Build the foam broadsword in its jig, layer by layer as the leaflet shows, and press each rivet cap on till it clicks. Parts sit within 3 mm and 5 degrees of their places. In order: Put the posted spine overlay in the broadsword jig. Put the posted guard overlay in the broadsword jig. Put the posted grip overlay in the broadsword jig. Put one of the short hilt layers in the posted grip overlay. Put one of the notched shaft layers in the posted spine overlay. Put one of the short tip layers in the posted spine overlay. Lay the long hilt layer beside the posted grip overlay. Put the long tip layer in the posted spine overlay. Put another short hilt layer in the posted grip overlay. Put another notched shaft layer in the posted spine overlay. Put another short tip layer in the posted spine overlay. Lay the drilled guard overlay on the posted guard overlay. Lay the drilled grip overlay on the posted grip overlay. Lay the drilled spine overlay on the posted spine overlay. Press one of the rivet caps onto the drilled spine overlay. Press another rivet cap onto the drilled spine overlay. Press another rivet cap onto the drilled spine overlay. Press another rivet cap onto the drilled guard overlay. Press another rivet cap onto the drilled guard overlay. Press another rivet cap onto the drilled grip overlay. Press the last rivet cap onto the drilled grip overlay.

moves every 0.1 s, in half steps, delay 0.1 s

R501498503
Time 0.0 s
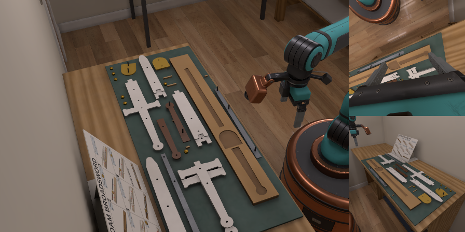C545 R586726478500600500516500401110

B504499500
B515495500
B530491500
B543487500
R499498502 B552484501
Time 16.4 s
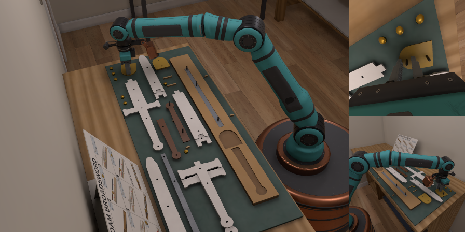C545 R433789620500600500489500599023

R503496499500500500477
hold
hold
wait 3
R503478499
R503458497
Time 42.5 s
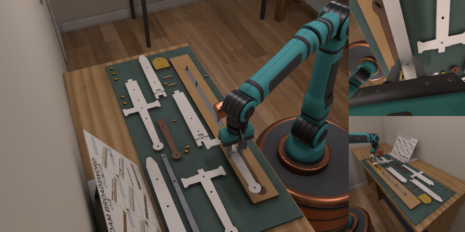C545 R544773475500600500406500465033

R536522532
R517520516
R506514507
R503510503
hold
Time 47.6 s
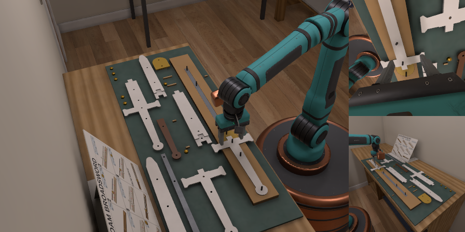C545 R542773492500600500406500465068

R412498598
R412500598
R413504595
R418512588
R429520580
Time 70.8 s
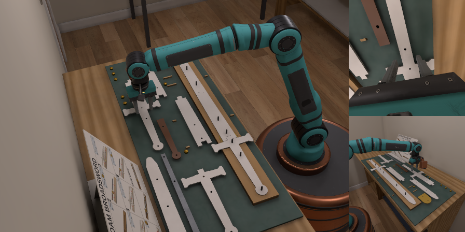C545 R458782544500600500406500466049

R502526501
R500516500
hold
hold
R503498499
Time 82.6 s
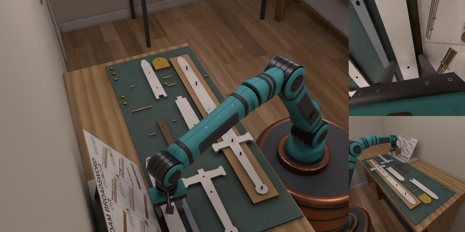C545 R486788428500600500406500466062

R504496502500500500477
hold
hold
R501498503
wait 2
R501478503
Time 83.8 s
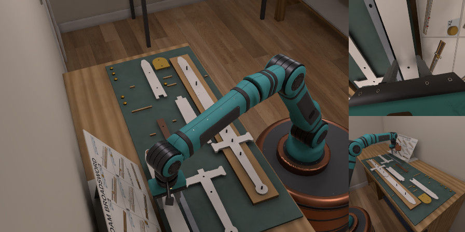C545 R487779430500600500406500465047

R524468621
R527482631
R526492632
R526496632
R528498633
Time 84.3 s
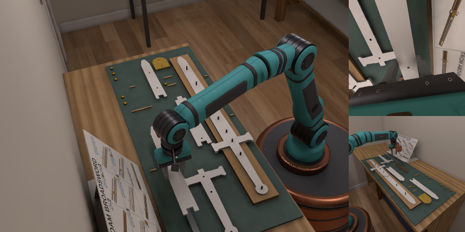C545 R491771457500600500406500466047

R528496633
R528496633
R526496632
R526498632
R526498632
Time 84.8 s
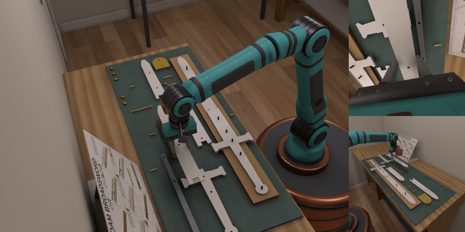C545 R497771485500600500406500465047

R528496633
R528496633
R526496632
R526498632
R526498632
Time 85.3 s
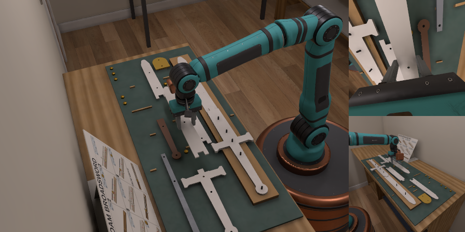C545 R502771514500600499406500465047

R526498632
R526496632
R527496631
R527498631
R527496631
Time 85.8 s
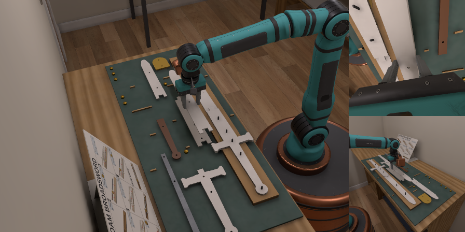C545 R507771542500600499406500465047

R526498632
R526498632
R527504631
R524508623
R520514601
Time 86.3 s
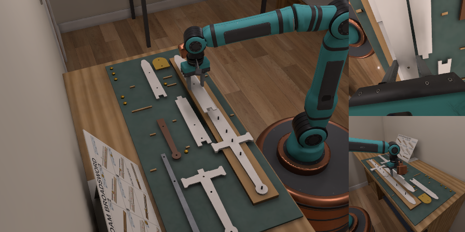C545 R512772571500600499406500465047

R516522577
R509524544
R504522521
R502516505
R502510501
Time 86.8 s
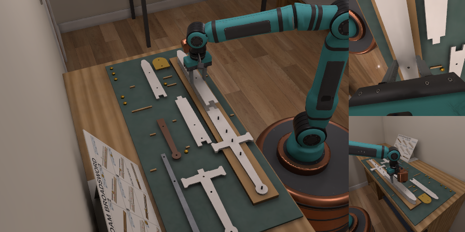C545 R515776583500600500406500466047

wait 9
R503498499
hold
hold
R501502498
R501506498
R503510499
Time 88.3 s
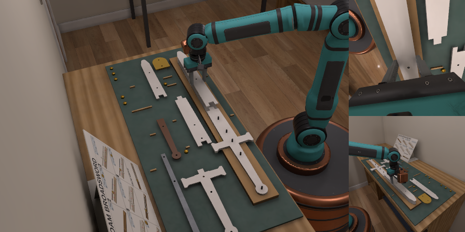C545 R515778583500600500406500466047

R503510499
R503510499
R503510499
hold
hold
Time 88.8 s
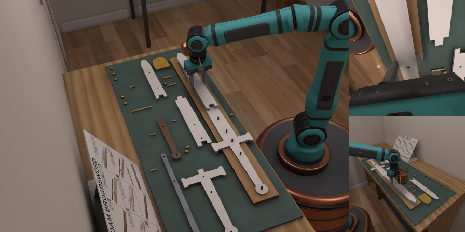C545 R515781583500600500406500466047

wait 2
R500502500
R500508500
R500512500
R502512501
R502510501
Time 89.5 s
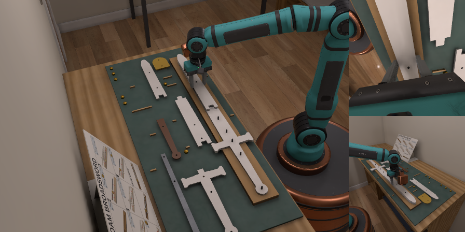C545 R515782583500600500406500466047

R502508501
R502506501
R502504501
R502502501
hold
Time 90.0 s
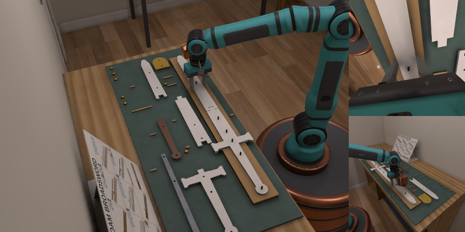C545 R515785583500600500406500466047

hold
R502500501500500500515
R502500501500500500514
hold
hold
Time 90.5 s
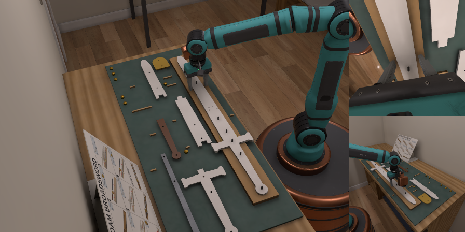C545 R515785583500600500406500466061

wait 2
R501478498
R502458495500502500500
R504438471
R505434441500500500486
R505448406
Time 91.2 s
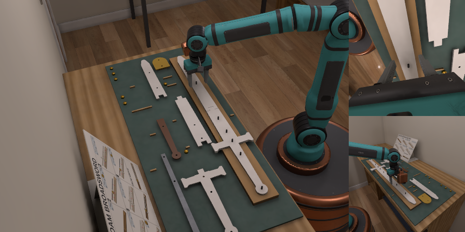C545 R515778581500600500406500466061

R507466382
R509484368
R509492364
R510498362
R510498362
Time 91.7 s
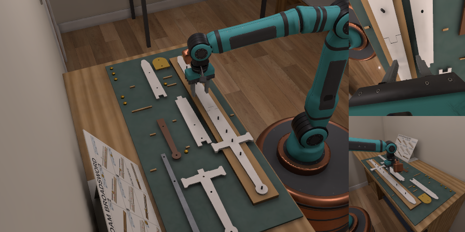C545 R516772555500600501406500466047

R510498362
R509498364
R509500364
R510500362
R508498361
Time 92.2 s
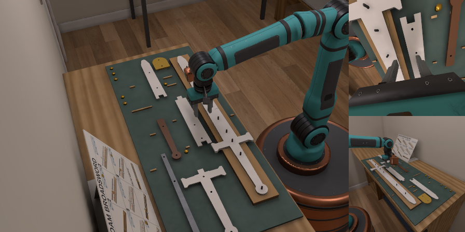C545 R518772525500600501406500466047

R508500361
R509498364
R509500364
R509498364
R507500363
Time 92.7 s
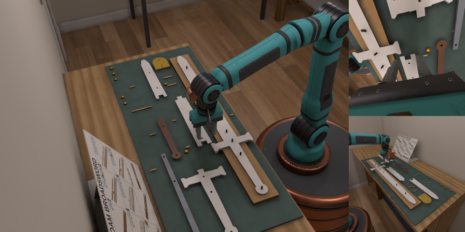C545 R520772498500600501406500466047

R507498363
R509498364
R509500364
R508502365
R508510372
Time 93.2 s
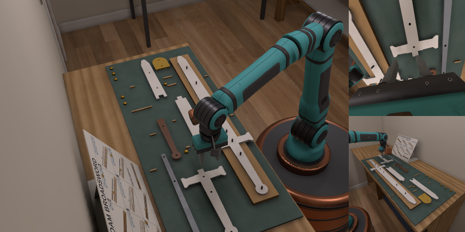C545 R522772466500600501406500466047

R507516382
R506524413
R504528447
R504526477
R502520495
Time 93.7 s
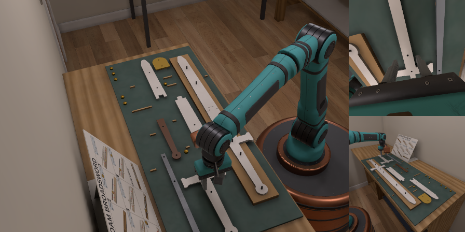C545 R523777445500600500406500466047

hold
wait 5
R501496503
R500496504
hold
hold
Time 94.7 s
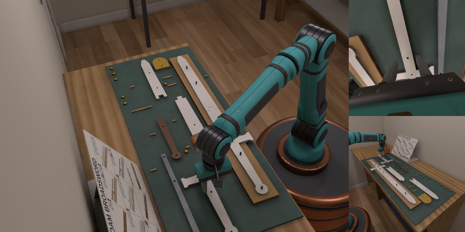C545 R523779445500600500406500466047

hold
R502516501
R502532501
R502542501
R502536501
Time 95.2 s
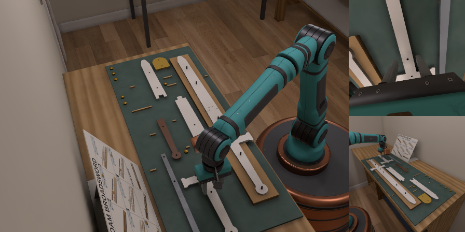C545 R523783445500600500406500466047

R501526503
R501516503
hold
hold
hold
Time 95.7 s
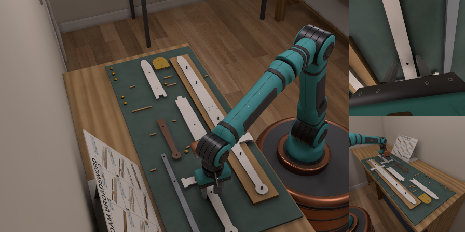C545 R523788445500600500406500466047

hold
R502496501500500500477
hold
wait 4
R501482503
R503462503
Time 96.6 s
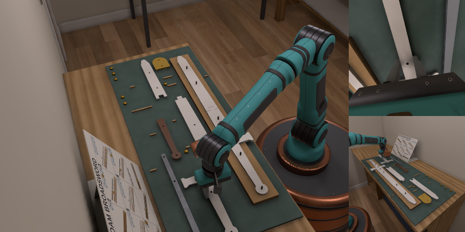C545 R523788445500600500406500466033

R506432507
R512416517
R533420543
R554440570
R571464591
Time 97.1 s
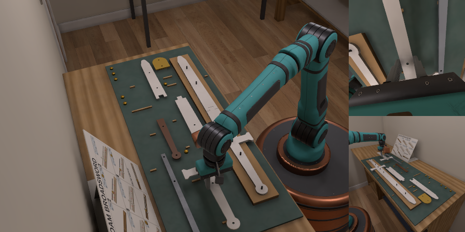C545 R525776447500600500406500466033

R576482598
R577492601
R578498599
R576502598
R571510591
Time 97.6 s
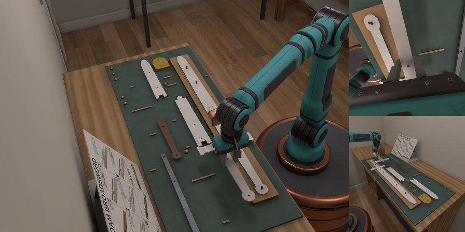C545 R538771466500600499406500466033

R557516572
R540522551
R523522528
R510520516
R504514506
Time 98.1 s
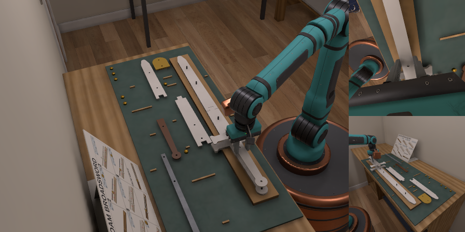C545 R551775482500600500406500466033

hold
R502502501
hold
hold
hold
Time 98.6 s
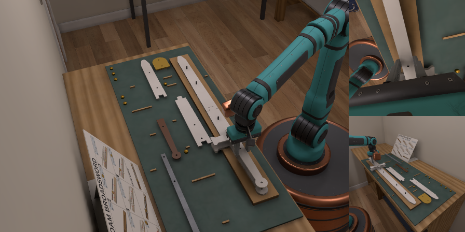C545 R552778482500600500406500466033

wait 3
R501500503
R501504503
R502508501
R502510501
R502510501
R501510503
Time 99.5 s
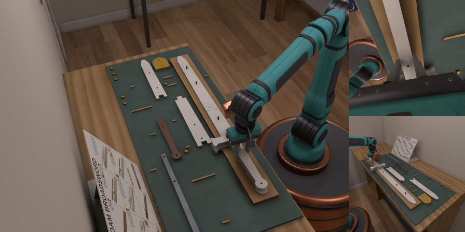C545 R551779482500600500406500466033

R501508503
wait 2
R501502503
R501496503
R501490503
R502484501
R502484501
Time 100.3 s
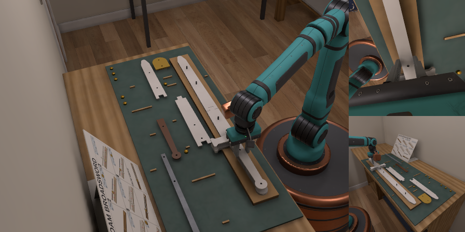C545 R551779482500600500406500466033

hold
hold
hold
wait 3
R504498495
R507498490
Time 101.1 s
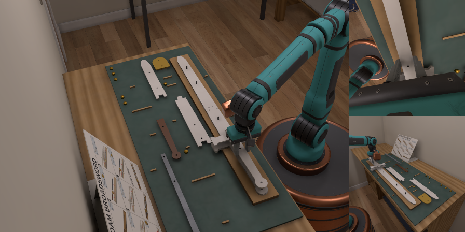C545 R551778482500600500406500466033

hold
hold
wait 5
R502502501
R502506501
R502510501
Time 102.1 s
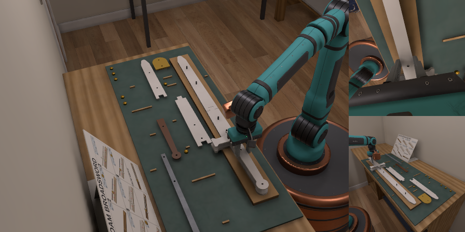C545 R552778481500600500406500466033

R502510501
R502510501
R501508503
R501506503
hold
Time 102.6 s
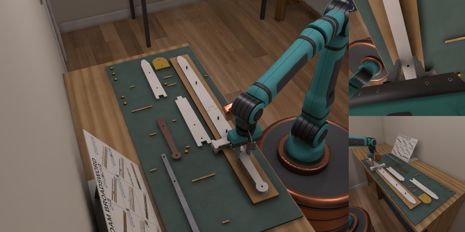C545 R552781481500600500406500466033

hold
hold
R504502502
R504506502
R504508502
R501508503
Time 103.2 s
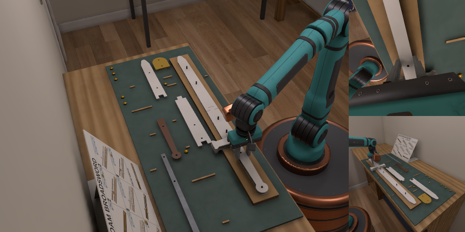C545 R552782481500600500406500466033

R501506503
R501504503
hold
hold
R502498501
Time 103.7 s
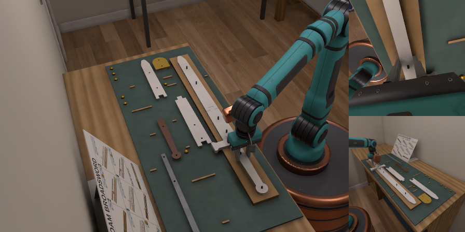C545 R552784481500600500406500466033

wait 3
R501498503500500500514
hold
hold
R502498501
hold
hold
R501480503
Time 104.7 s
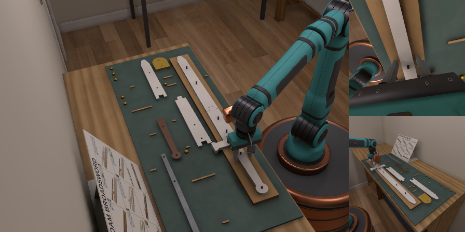C545 R552784481500600500406500466047

R498460505499500502522
R480444524
R457440546
R432454568
R416470583
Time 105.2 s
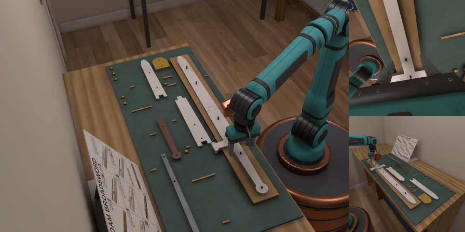C545 R550777483500600500406500466069

R409486590
R407494594
R406500596
R407502594
R411510589
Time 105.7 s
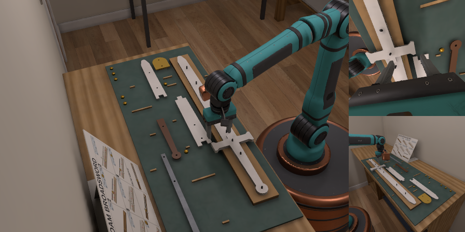C545 R530772502500600499406500466069

R420518580
R442526560
R464530536
R485526518
R497518507
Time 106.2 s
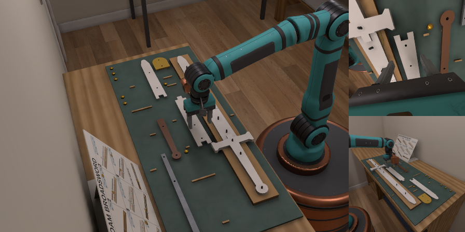C545 R514776517500600499406500466069

R501510503
hold
hold
hold
hold
hold
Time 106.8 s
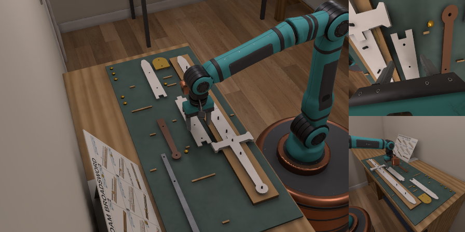C545 R513780518500600500406500466069

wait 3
R503516499
R501534498
R500542500
R502538501
R502526501
R502516501
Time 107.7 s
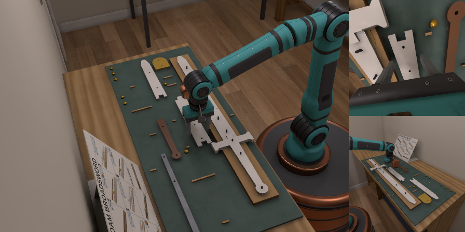C545 R513786517500600500406500466069

hold
R502502501
hold
hold
hold
R501498503500500500477
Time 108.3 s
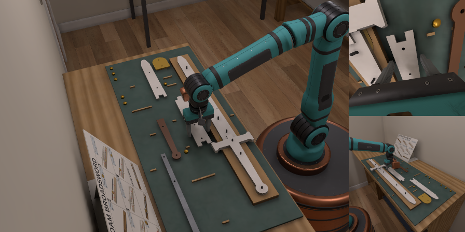C545 R513788517500600500406500466069

hold
hold
hold
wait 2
R502482501
R502464501
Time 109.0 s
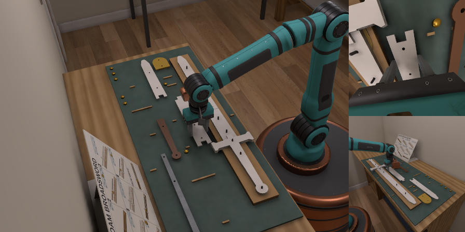C545 R513788518500600500406500466055

R508436501
R521420503
R551428508
R585450512
R605476515
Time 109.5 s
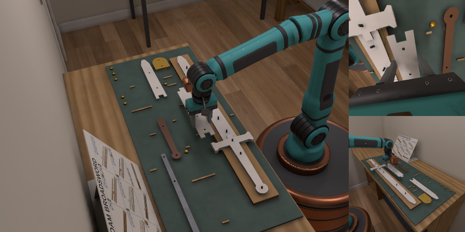C545 R518776518500600500406500466055

R605494515500498500500
R584508514
R561514510
R534516507
R516516503
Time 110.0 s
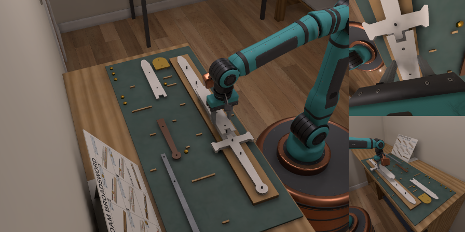C545 R536776521499600500406499465055

R506512501
R502508501
hold
hold
hold
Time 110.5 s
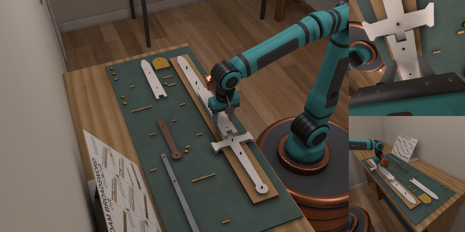C545 R537778521500600500406500465055

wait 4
R502502501
R502506501
R502508501
R502510501
R502510501
R502510501
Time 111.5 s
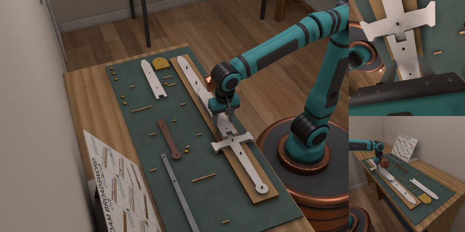C545 R537780521500600500406500465055

R502506501
hold
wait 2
R502502501
R502508501
R502510501
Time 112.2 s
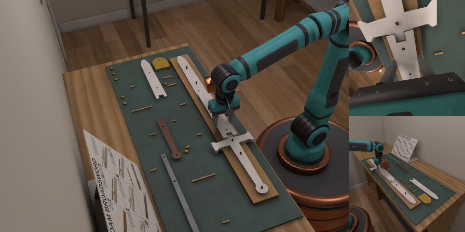C545 R537781521500600500406500465055

R502510501
R502506501
R502504501
hold
R502500501
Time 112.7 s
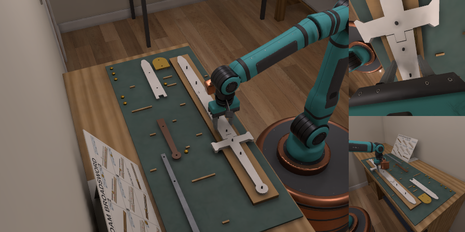C545 R537784521500600500406500465055

hold
hold
R502500501500500500514
hold
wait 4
R502478501
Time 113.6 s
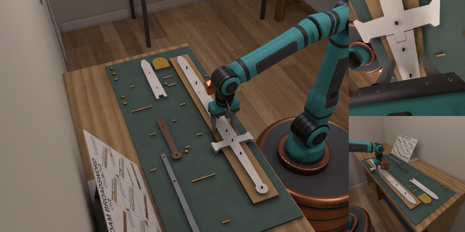C545 R537784521500600500406500465069

R498460504500500500492
R479442523
R455440546
R429454569
R413470581
